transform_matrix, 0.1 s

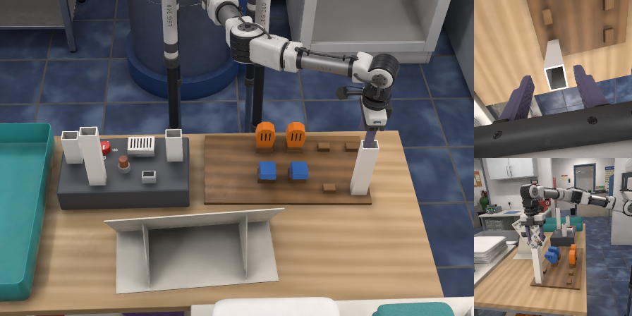R 767 365 252, -1 -1 -100, -100 4 1, 54. Base. Camera 1937 -80 1541, -65 6 -76, 6 100 3
matrix: -0.038 -0.999 -0.007 0.767 -0.999 0.038 -0.011 0.365 0.011 0.007 -1.000 0.252; gripper: 0.054
base: 0.000 0.000 0.000

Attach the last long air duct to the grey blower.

matrix: -0.037 -0.999 -0.002 0.767 -0.999 0.037 -0.007 0.382 0.007 0.001 -1.000 0.245
